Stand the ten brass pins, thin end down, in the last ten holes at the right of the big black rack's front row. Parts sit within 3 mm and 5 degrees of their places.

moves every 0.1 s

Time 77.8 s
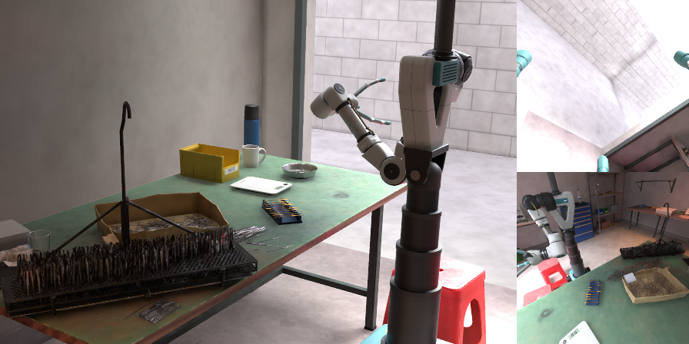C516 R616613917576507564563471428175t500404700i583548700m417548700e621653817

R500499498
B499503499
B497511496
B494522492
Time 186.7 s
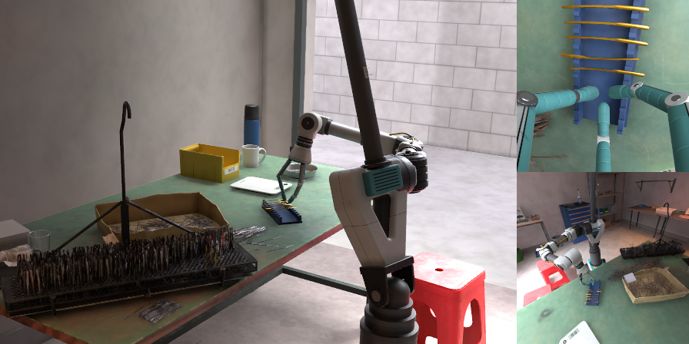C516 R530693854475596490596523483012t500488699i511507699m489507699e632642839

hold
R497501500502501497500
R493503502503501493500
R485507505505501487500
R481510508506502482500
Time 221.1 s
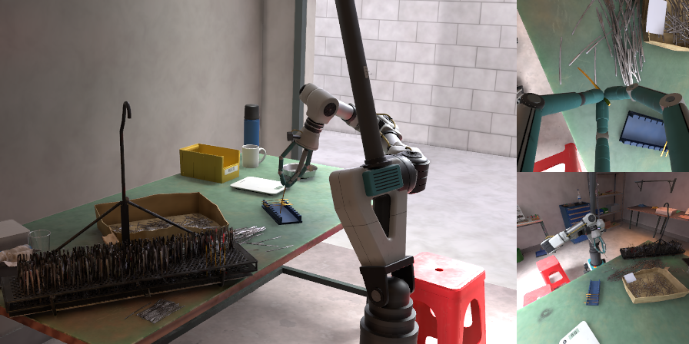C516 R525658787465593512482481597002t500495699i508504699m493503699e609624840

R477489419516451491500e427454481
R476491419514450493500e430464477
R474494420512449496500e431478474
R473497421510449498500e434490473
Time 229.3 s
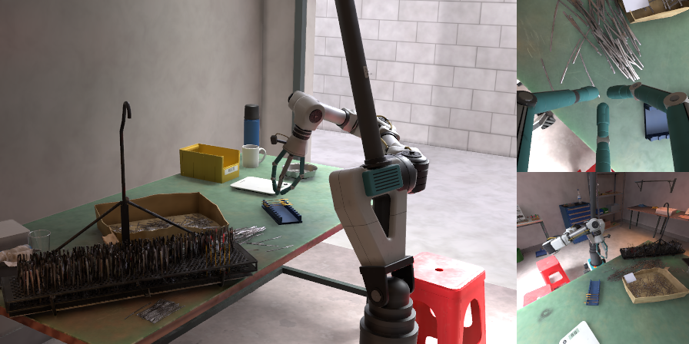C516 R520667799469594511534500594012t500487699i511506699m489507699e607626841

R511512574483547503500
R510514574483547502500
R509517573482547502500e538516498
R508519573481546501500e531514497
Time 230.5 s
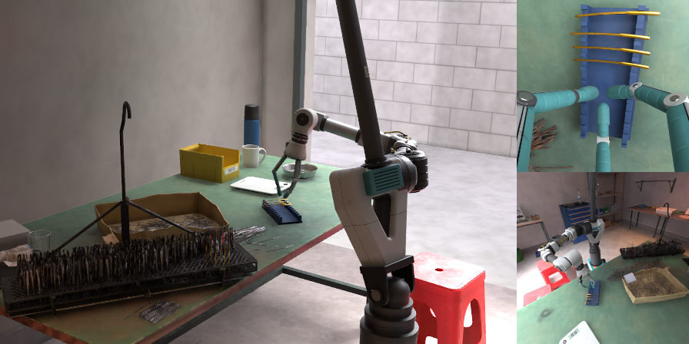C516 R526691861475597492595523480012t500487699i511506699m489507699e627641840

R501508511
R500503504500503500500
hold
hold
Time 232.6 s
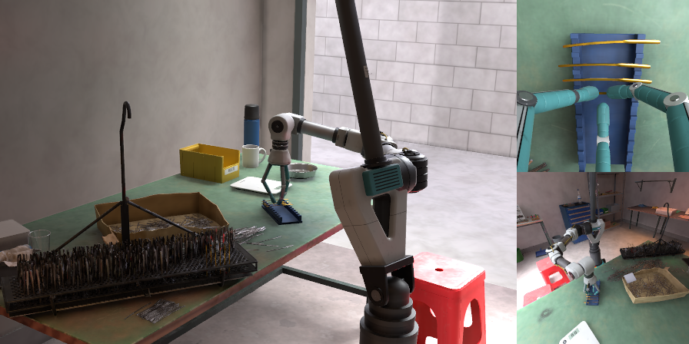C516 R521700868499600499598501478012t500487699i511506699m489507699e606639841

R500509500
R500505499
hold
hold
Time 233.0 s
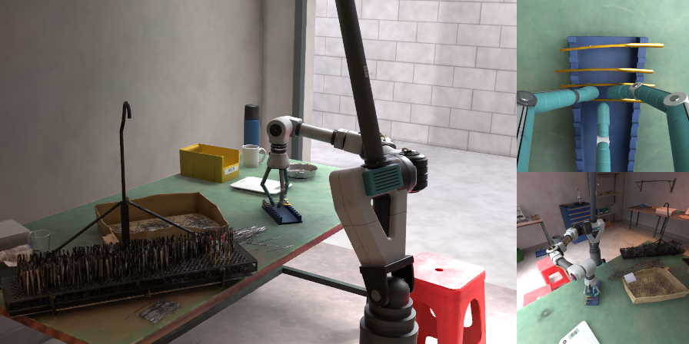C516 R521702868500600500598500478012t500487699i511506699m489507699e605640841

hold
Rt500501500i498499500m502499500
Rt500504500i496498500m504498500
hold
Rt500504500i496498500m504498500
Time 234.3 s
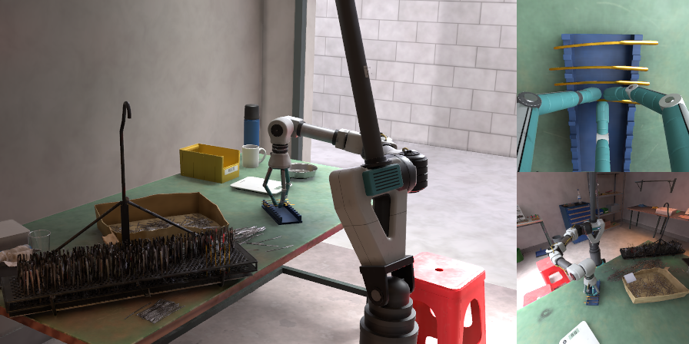C516 R523702868500600500597500478005t500491699i507504699m491504700e607640841

R507499498m502499499
Rt500499500i500501500m501500499
Rt500498500i503502500m499501500
Rt500497500i504502500m498502500
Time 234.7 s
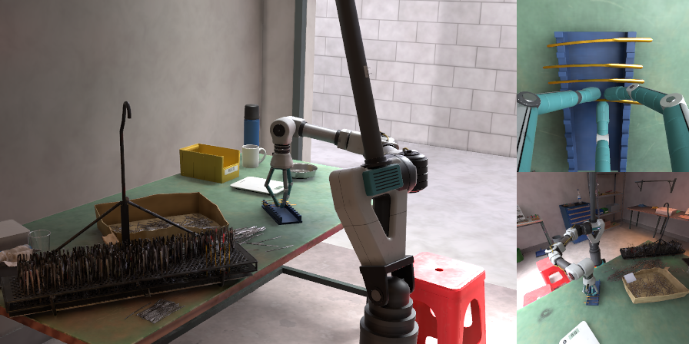C516 R524702868500600500597500477007t500490699i508505699m491505699e608640841

Rt500497500
hold
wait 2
R501495499
R501491499
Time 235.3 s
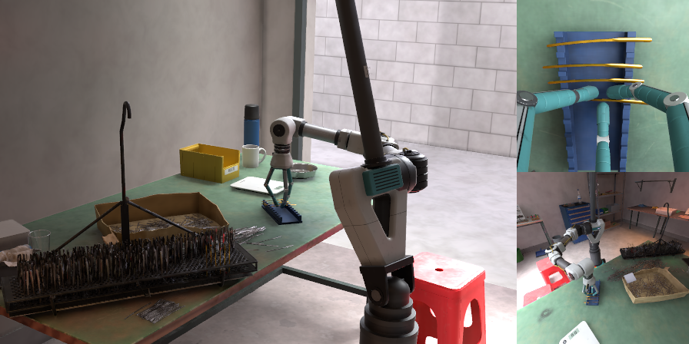C516 R524702868500600500597500477012t500487699i511506699m489506699e608640841

R502486499501499502500
R505484499500497506500
R509486500500493512500
R514490501500489518500
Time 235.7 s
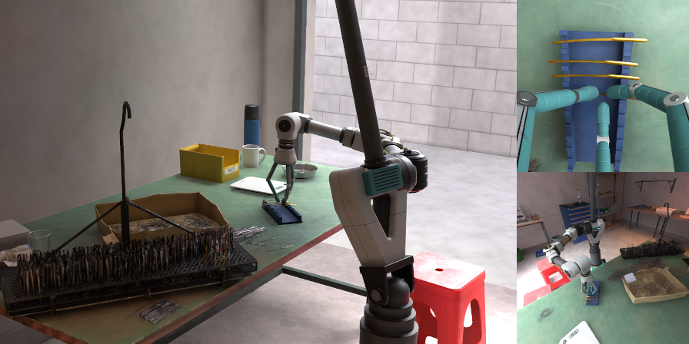C516 R525698868492600499598508482012t500487699i511506699m489506699e613639841

R517495502500486523500
R519498503499485526500
R520499503499484527500
R520500503499484528500
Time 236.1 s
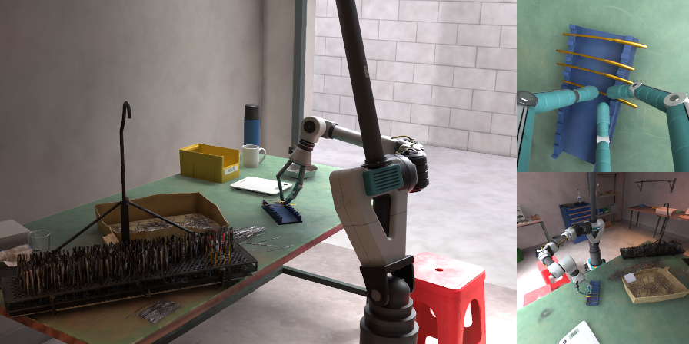C516 R529697869465593494594535498012t500487699i511506699m489506699e633644839

R520500503500484528500
R519500504500484528500
R518501505500485527500
R516503504500486525500
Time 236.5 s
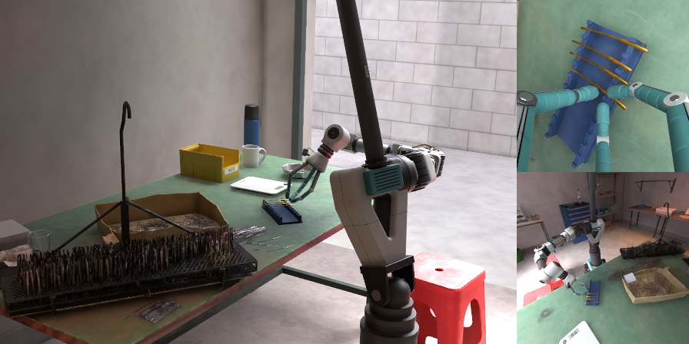C516 R534697870440578485577562514012t500487699i511506699m489506699e651650833

R513507503500489520500
R509511502500493515500e514510492
R505512501500496508500
R502512500500498504500
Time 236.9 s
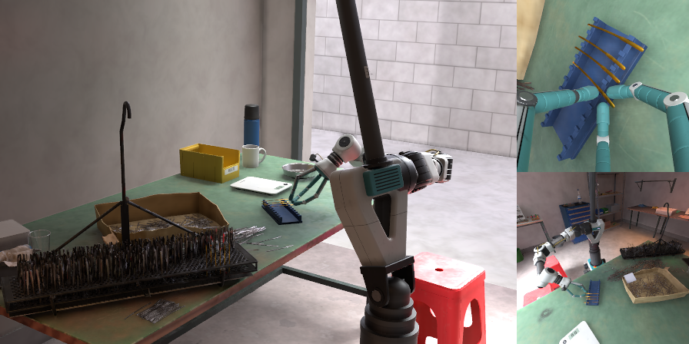C516 R536700871429568479565574519012t500487699i511506699m489506699e657653829

R501508499
hold
R500502498
hold
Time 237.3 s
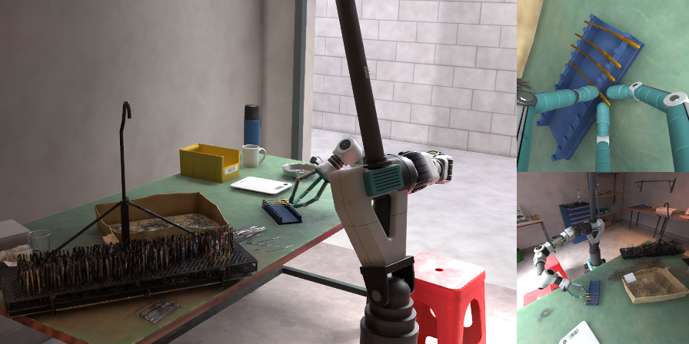C516 R536702871429567479564574520012t500487699i511506699m489506699e658654829

hold
hold
R499498498500501500500
Rt500502500i498500500m502499500
Rt500505500i497498500m504497500
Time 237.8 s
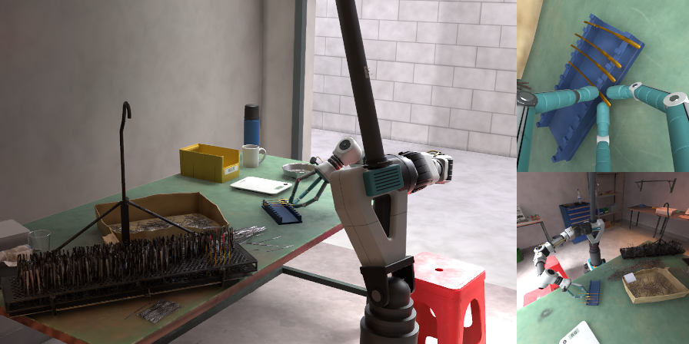C516 R536702871429567479564574519010t500488699i510506699m490506699e658654829

Ri497498500
Rt500505500i497498500m504498500
Rt500505500i496498500m505498500
Rt500505500i500501500m501500500
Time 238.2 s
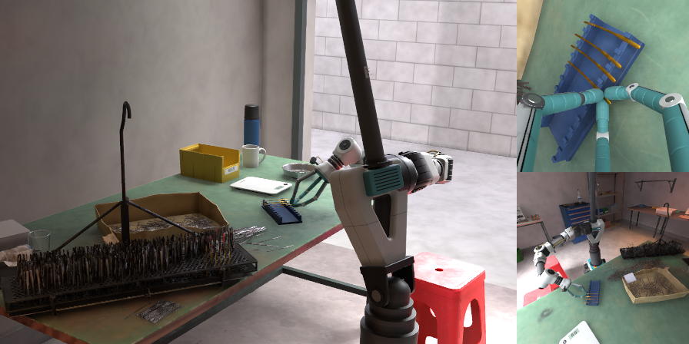C516 R536702871429567479564574519002t500495700i508504700m493503700e658654829

Rt500501499i497499499m503499498
R500498498
R500497498
R500495498
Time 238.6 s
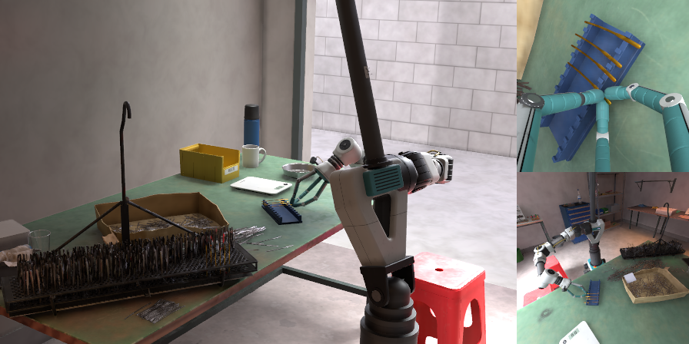C516 R536702870429567479564574519002t500495699i508504699m493503699e658654829

R499491499
R499485499
R498480498
R499476498
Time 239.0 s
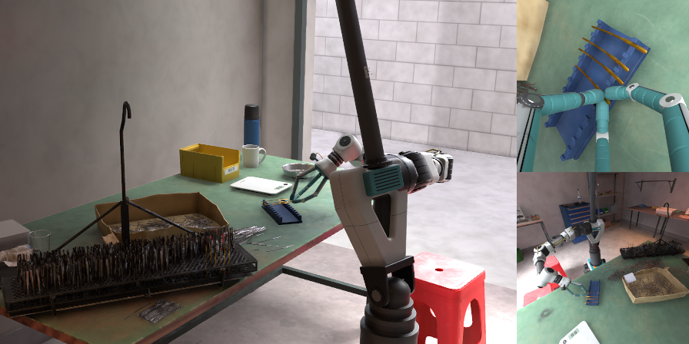C516 R536697870429567479564574519002t500495699i508504699m493503699e658653829

R499476498
R499479499
R499484498
hold
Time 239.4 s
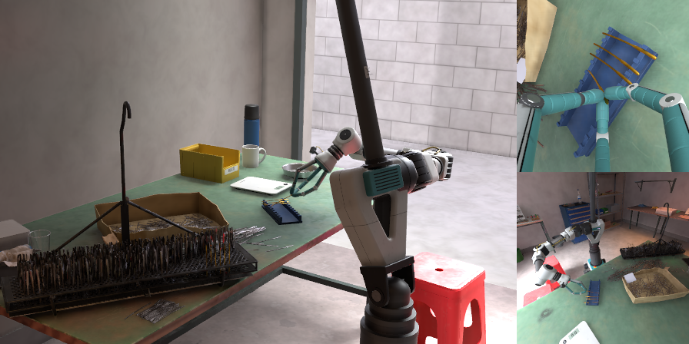C516 R535691870429567479564574519002t500495699i508504699m493503699e657651830

hold
hold
hold
R499494495502499500500
R499489490504498499500
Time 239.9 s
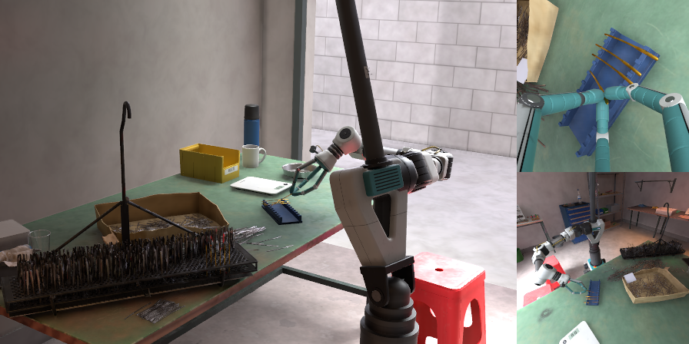C516 R535691870429567479564574519002t500495699i508504699m493503699e657651830

R497480481509495498500
R496473471514492496500
R493465459521487494500
R491460449526483492500
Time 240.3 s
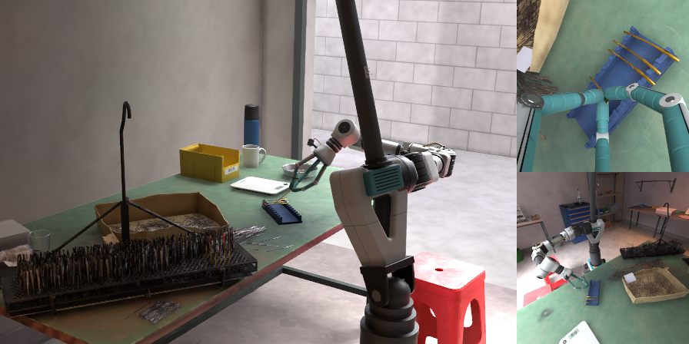C516 R534683862433572484565568534002t500495699i508504699m493503699e659647830

R489458440531478490500
R488459433534474488500
R487462428535471487500
R486466426535468486500
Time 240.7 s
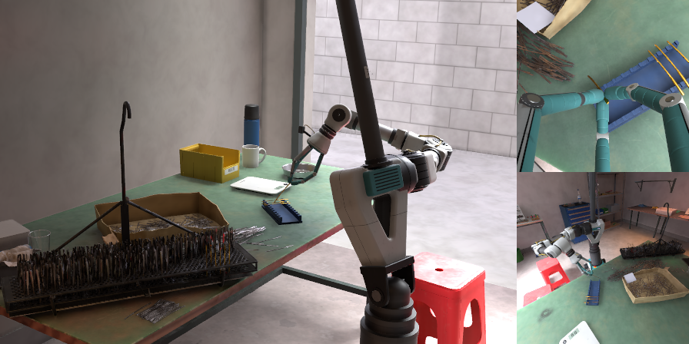C516 R532671842445583496556541572002t500495699i508504699m493503699e654642833

R486471424533466485500e447479521
R485474423530464485500e437475520
R484477421528462485500
R484479420525460485500
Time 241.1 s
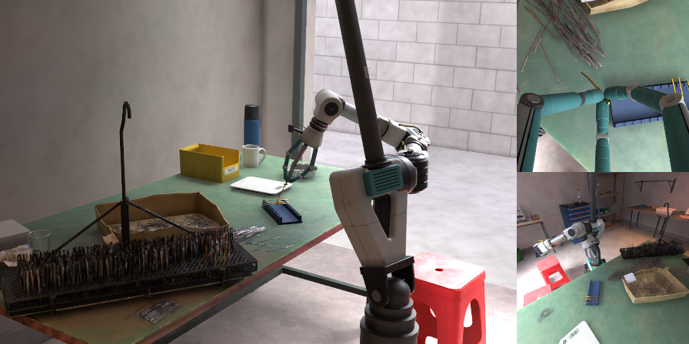C516 R528663818458590509525502597002t500495699i508504699m493503699e633634839

R483482419522458486500
R483484418520457487500e424459499
R482487418517455488500e428459493
R482489418516454490500e434454486
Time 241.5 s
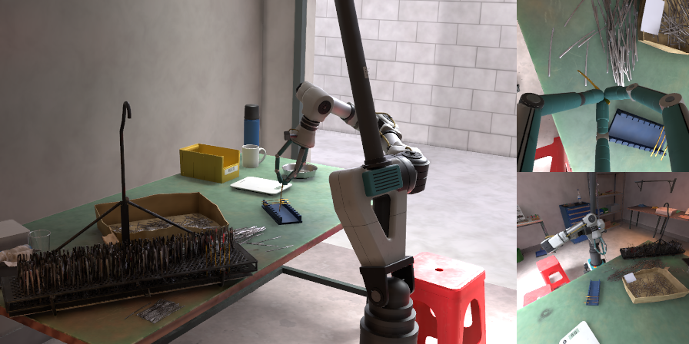C516 R523658792466593513475478594002t500495699i508504699m493503699e606621840

R481492419513453492500e438461482
R480494420511453494500e439468478
R479496421509452497500
R477498421508451499500
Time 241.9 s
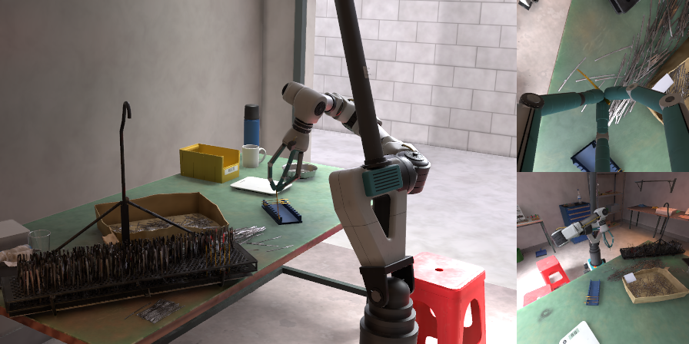C516 R518656769468594510434470569002t500495699i508504699m493503699e584608832

R476501422506451502500
R474504424506451504500
R471507426505453506500
R468510429504455508500
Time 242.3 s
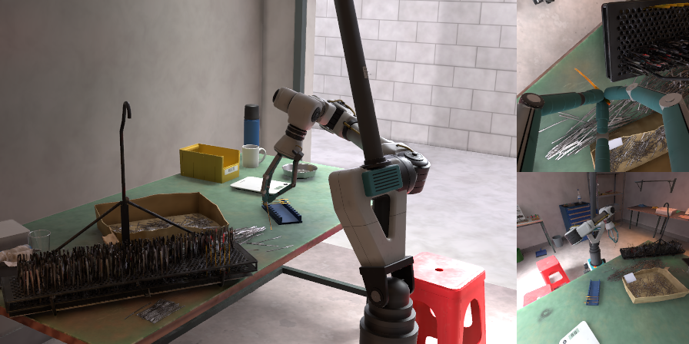C516 R508657740463593497408464514002t500495699i508504699m493503699e564609822

R465514433503460509500
R463517440503466509500e462520475
R464518449502474507500e468517477
R468516459502482506500e474514480
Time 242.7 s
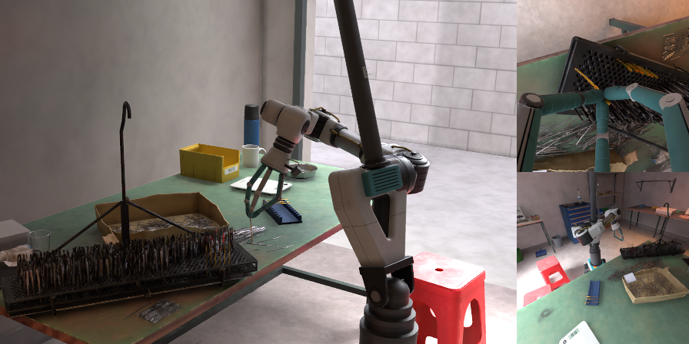C516 R496662718459590484414456475002t500495699i508504699m493503699e549615813

R475513471501489504500
R482510481
hold
R495502495
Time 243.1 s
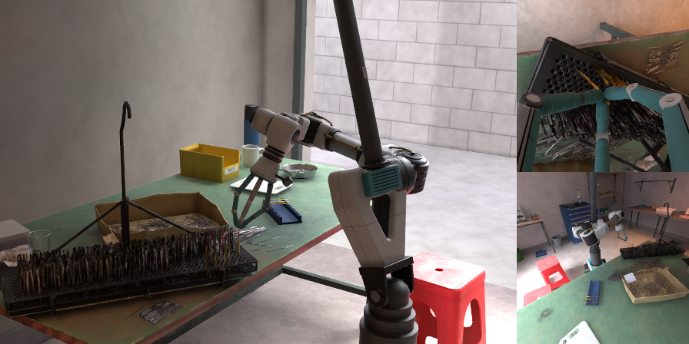C516 R489666710458588481418453466002t500495699i508504699m493503699e544617808

hold
hold
hold
hold
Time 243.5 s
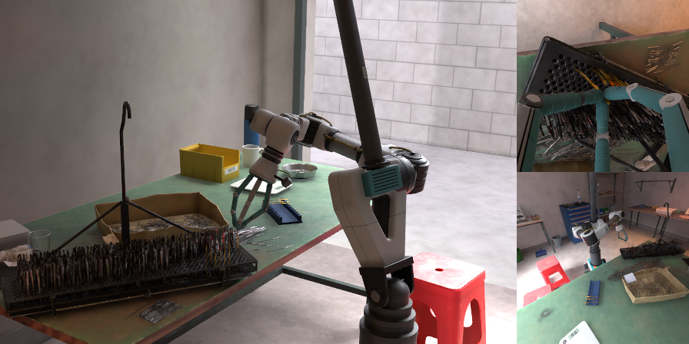C516 R489666710457588480418453466002t500495699i508504699m493503699e544617808

hold
R501500499
hold
hold
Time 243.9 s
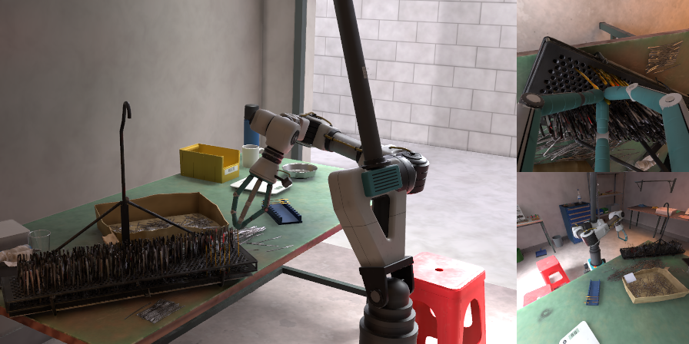C516 R489666710457588480418453467002t500495699i508504699m493503699e544617808

hold
R499501498498500501500
R498502497496501502500
R497504497494502503500
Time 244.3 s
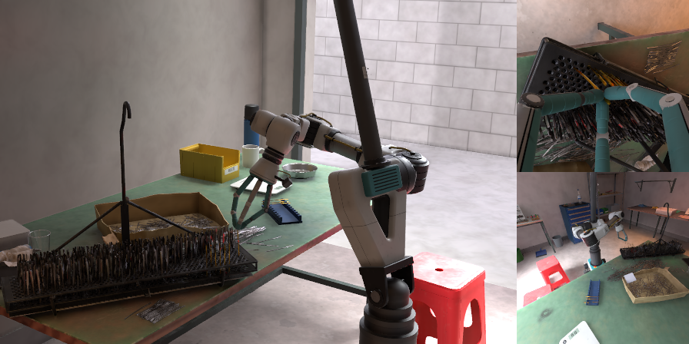C516 R489667710457588479419452468002t500495699i508504699m493503699e544619809

R496503496494502504500
R497502497495502503500
hold
hold
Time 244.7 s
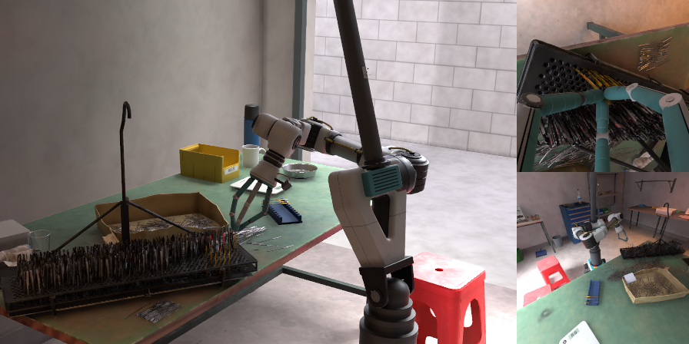C516 R487667709453585475420447472002t500495699i508504699m493503699e545622811

hold
hold
R499500498
R498501498
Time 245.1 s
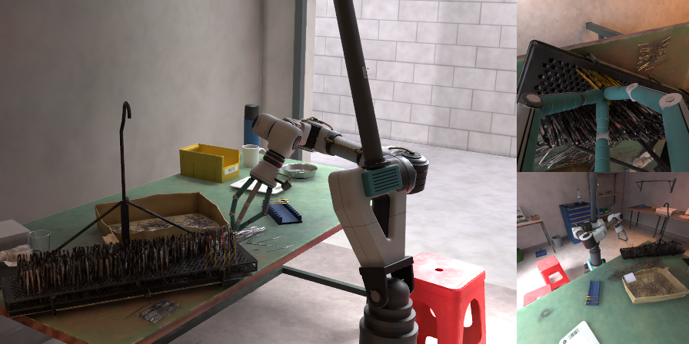C516 R487667709453584474420447473002t500495699i508504699m493503699e545622811

R497502498
R496504498
R497505498
R498505498
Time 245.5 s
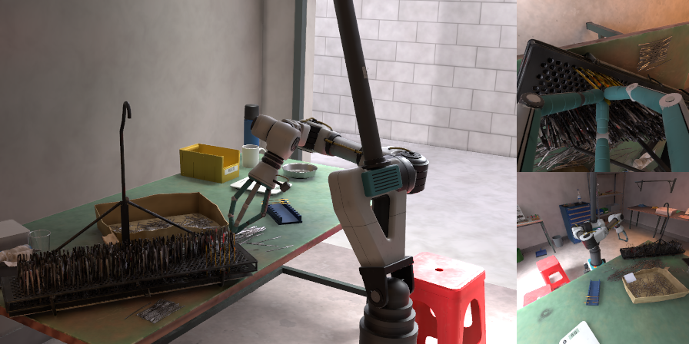C516 R486669709453585474420447473002t500495699i508504699m493503699e545623810

R499504498
R500503498
hold
hold
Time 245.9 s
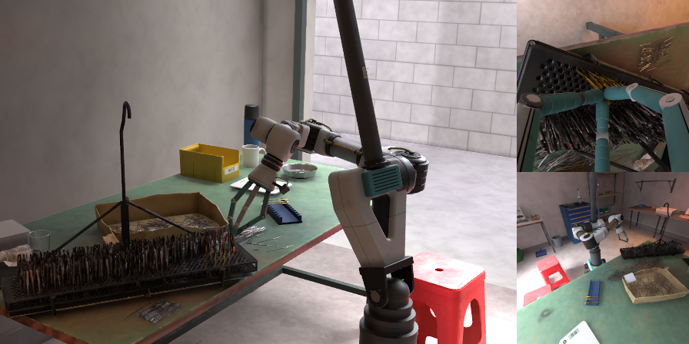C516 R486670709453585475420447473002t500495699i508504699m493503699e545624810

hold
hold
R500502499
R500504499
